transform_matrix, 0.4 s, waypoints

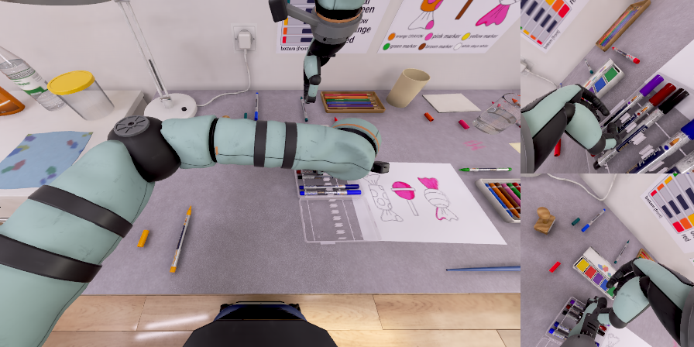R 596 -96 172, -42 2 -91, 90 -13 -42, 11, tips 14 23 90, 14 56 91, 5 36 63. L 558 -149 12, 0 -5 -100, -100 -3 0, 7, tips 14 -25 91, 15 -53 92, 6 -36 59. Base. Head 0 33. Camera 290 -1 385, 55 0 -84, 0 -100 0
right matrix: 0.128 0.898 -0.420 0.596 0.991 -0.132 0.019 -0.096 -0.038 -0.419 -0.907 0.172; gripper: 0.011; thumb: 0.014 0.023 0.090; index: 0.014 0.056 0.091; middle: 0.005 0.036 0.063
left matrix: 0.027 -1.000 0.003 0.558 -0.999 -0.027 -0.047 -0.149 0.047 -0.001 -0.999 0.012; gripper: 0.007; thumb: 0.014 -0.025 0.091; index: 0.015 -0.053 0.092; middle: 0.006 -0.036 0.059
base: 0.000 0.000 0.000
head: -0.001 0.576

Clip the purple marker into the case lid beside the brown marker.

right gripper: 0.010; thumb: 0.015 0.022 0.090
left matrix: 0.027 -1.000 0.003 0.545 -0.998 -0.027 -0.048 -0.165 0.048 -0.001 -0.999 0.019; middle: 0.005 -0.037 0.062
